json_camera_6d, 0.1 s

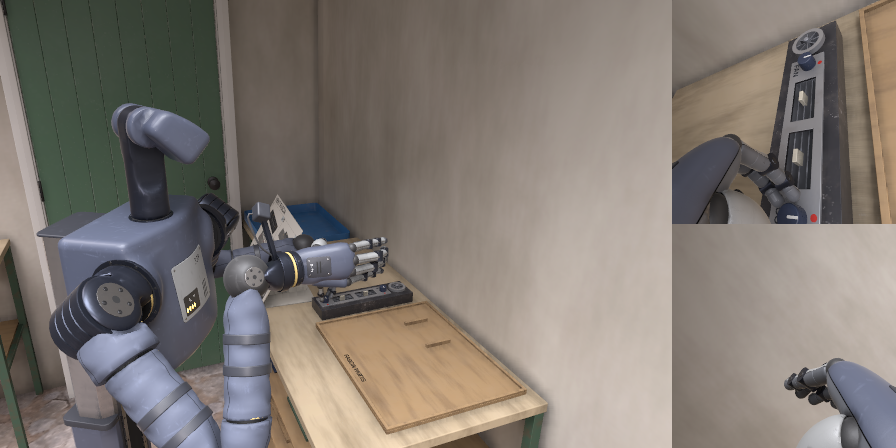R 28 36 948, 37 -19 91, 93 2 -37, 96, tips 15 -12 123, 21 106 124, 4 106 125, -13 107 122, -28 104 102. L -31 233 1689, -4 95 30, -59 22 -78, 24, tips 14 -25 125, 24 -62 126, 5 -66 126, -10 -43 56, -22 -42 51. Base. Camera 871, 0 -94 -35
{"right": {"position": [0.028, 0.036, 0.948], "rotation": [-0.050, -0.982, -0.182, 0.928, 0.022, -0.373], "gripper": 0.096, "thumb": [0.015, -0.012, 0.123], "index": [0.021, 0.106, 0.124], "middle": [0.004, 0.106, 0.125], "ring": [-0.013, 0.107, 0.122], "little": [-0.028, 0.104, 0.102]}, "left": {"position": [-0.031, 0.233, 1.689], "rotation": [0.808, 0.206, -0.552, -0.587, 0.218, -0.779], "gripper": 0.024, "thumb": [0.014, -0.025, 0.125], "index": [0.024, -0.062, 0.126], "middle": [0.005, -0.066, 0.126], "ring": [-0.010, -0.043, 0.056], "little": [-0.022, -0.042, 0.051]}, "base": [0.000, 0.000, 0.000]}

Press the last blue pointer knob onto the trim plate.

{"right": {"position": [0.028, 0.036, 0.948], "rotation": [-0.051, -0.982, -0.183, 0.928, 0.022, -0.373], "gripper": 0.096, "thumb": [0.015, -0.012, 0.123], "index": [0.021, 0.106, 0.124], "middle": [0.004, 0.106, 0.125], "ring": [-0.013, 0.107, 0.122], "little": [-0.028, 0.104, 0.102]}, "left": {"position": [-0.035, 0.220, 1.678], "rotation": [0.807, 0.108, -0.581, -0.589, 0.229, -0.775], "gripper": 0.045, "thumb": [0.015, -0.017, 0.125], "index": [0.024, -0.075, 0.125], "middle": [0.006, -0.076, 0.125], "ring": [-0.010, -0.041, 0.061], "little": [-0.021, -0.040, 0.056]}, "base": [0.000, 0.000, 0.000]}
